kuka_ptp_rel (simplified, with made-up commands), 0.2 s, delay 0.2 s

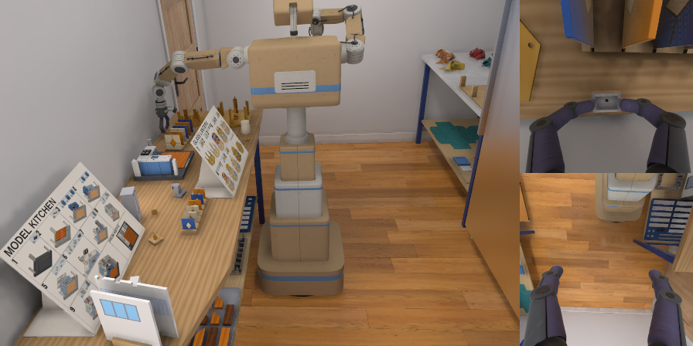R joints 116 10 -101 90 -84 25 79, 391 -120 268, 0 0 -100, 0 100 0, 126, tips 0 -74 146, 0 74 147. L joints -2 91 -46 54 -48 27 63, 125 747 37, 0 1 -100, -100 3 0, 33, tips 0 26 130, 0 -24 131. Torso joints 622. Base. Camera -2033 -25 959, 87 10 -49, 8 -99 -7

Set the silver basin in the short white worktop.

L: PTP_REL {A1 0.04, A2 -0.05, A3 0.10, A4 -0.10, A5 -0.15, A6 -0.07, A7 -0.13}
L: GRIP(18.7)
